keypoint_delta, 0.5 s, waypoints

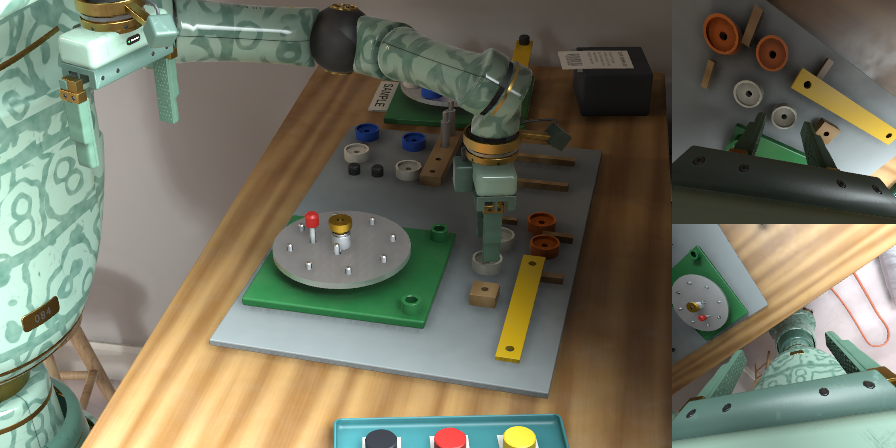R -233 500 1050, 0 100 0, -57 0 -82, 110. L 165 743 1210, -1 100 0, 1 0 -100, 50. Base. Camera 794, -2 51 86, 100 4 0

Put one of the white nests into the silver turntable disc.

R500500500 L500518499501500500501499500 B500500500
